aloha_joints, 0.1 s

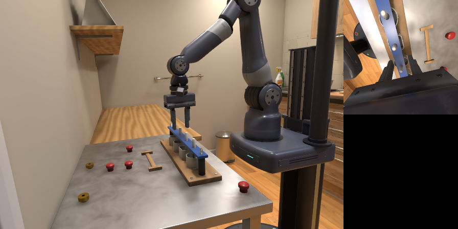R joints 3 19 106 -1 55 85, 409 -21 138, 0 -1 -100, 100 4 0, 42. Torso joints 529. Base. Camera 644 725 342, -26 -95 -20, -96 27 -6
[0.056, 0.337, 1.842, -0.012, 0.965, 1.485, 0.38, 0.529, 0.000, 0.000, 0.000]

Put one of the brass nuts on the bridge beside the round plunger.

[-0.009, 0.413, 1.729, -0.040, 0.992, 1.372, 0.38, 0.529, 0.000, 0.000, 0.000]
